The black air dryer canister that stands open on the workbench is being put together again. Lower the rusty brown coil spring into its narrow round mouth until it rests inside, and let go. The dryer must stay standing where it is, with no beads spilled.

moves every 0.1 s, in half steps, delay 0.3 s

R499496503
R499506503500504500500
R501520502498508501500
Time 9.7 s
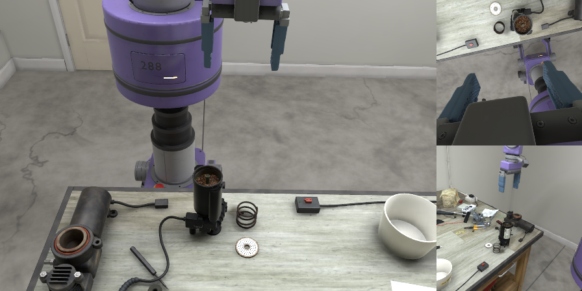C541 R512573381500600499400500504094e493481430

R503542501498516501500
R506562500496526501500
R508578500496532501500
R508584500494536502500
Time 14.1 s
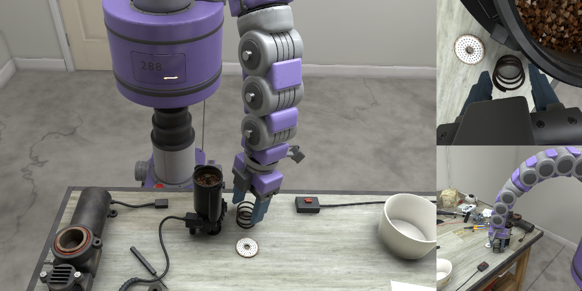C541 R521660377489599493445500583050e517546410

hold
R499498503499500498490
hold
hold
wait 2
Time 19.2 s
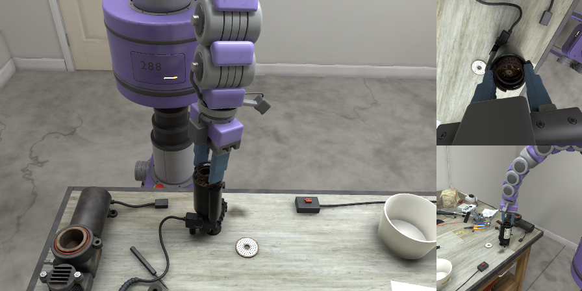C541 R500628375490599493445500583043e501517414

hold
R499498503500500500517
hold
hold
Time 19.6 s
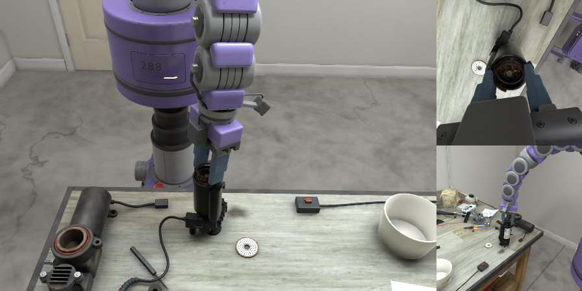C541 R499628375490599493445500583043e501517413

hold
hold
hold
R497490503
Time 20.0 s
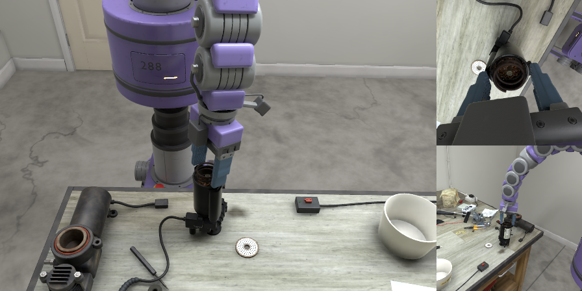C541 R500628375490599493445500583060e501517413

R497476503
R499454503500500500518
R497432505
R495420516500500500532
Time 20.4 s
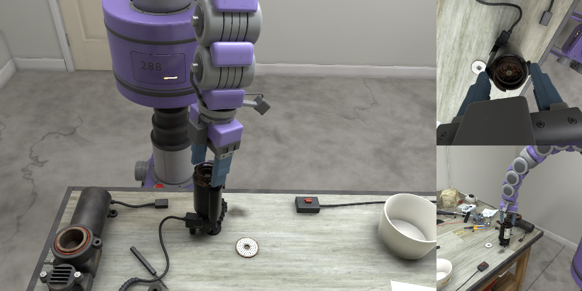C541 R499627375490599494445500583060e501517414

R490418536500500500500
R489426545
R486444550
R486462544
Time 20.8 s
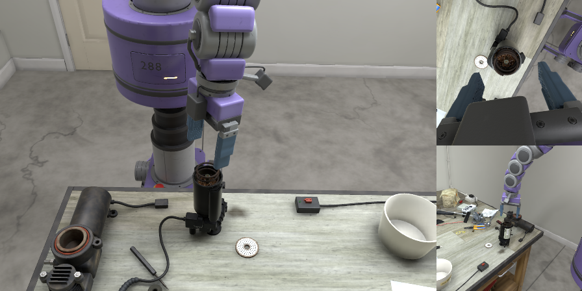C541 R499614378490599493445500583085e500507419

R491476532
R496486520
hold
hold
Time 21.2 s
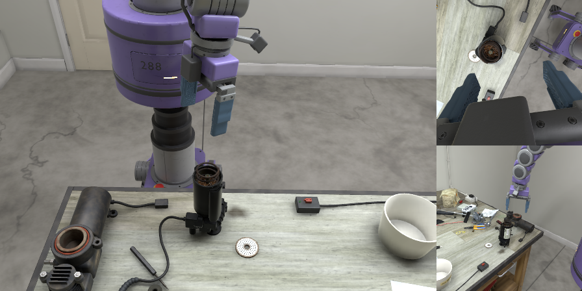C541 R497603387490599493444501583094e499496429

R497498503
hold
hold
hold
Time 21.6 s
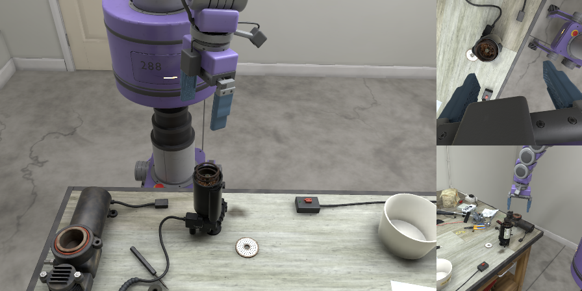C541 R496602389490599493444500583094e499494431

hold
hold
hold
hold
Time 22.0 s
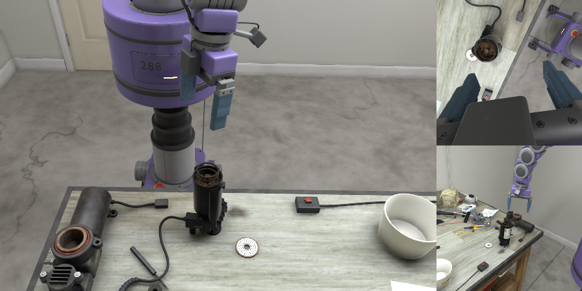C541 R496602389490599493444500583094e499494431

hold
hold
hold
hold
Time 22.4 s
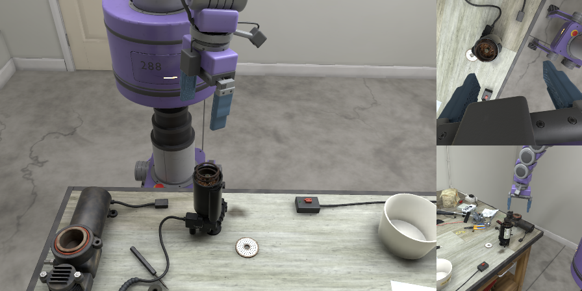C541 R496602389490599493444500583094e499494431

hold
hold
hold
hold
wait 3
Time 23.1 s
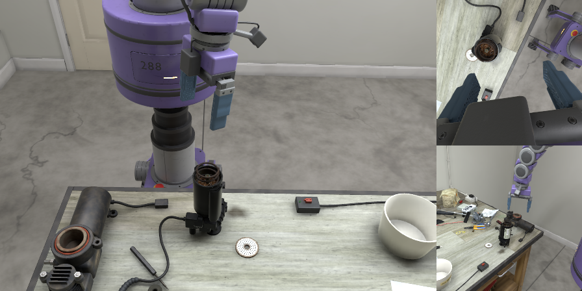C541 R496602389490599493444500583094e499494431

hold
hold
hold
hold
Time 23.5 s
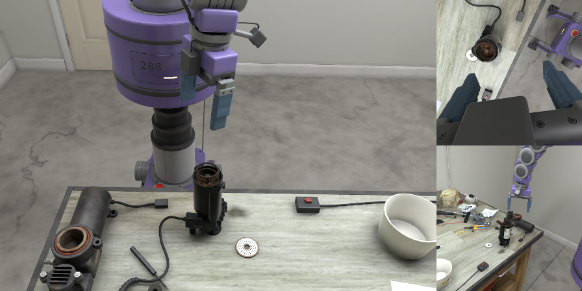C541 R496602389490599493444500583094e499494431

hold
hold
hold
hold
hold
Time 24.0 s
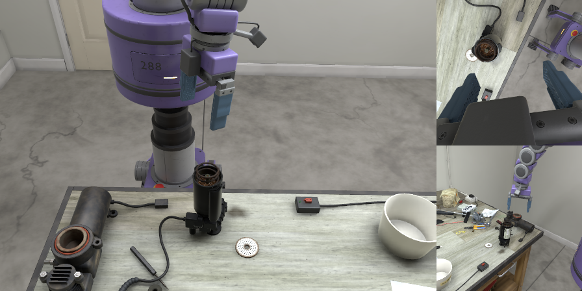C541 R496602389490599493444500583094e499494431

hold
hold
hold
hold
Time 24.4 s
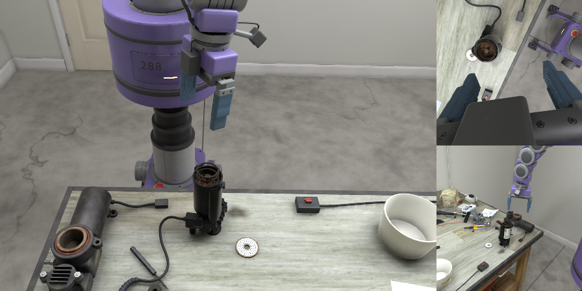C541 R496602389490599493444500583094e499494431

hold
hold
hold
hold
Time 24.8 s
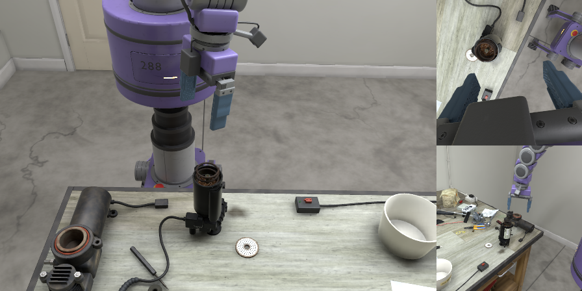C541 R496602389490599493444500583094e499494431

done
